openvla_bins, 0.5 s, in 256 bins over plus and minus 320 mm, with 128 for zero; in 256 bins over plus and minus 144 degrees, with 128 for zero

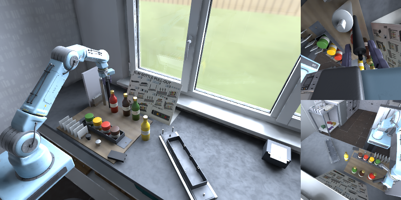R -323 -121 1267, -2 81 58, 73 -39 56, 38. Base. Camera 886, 1 -81 -58

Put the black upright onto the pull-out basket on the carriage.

129 132 132 128 128 128 133 128 128 128
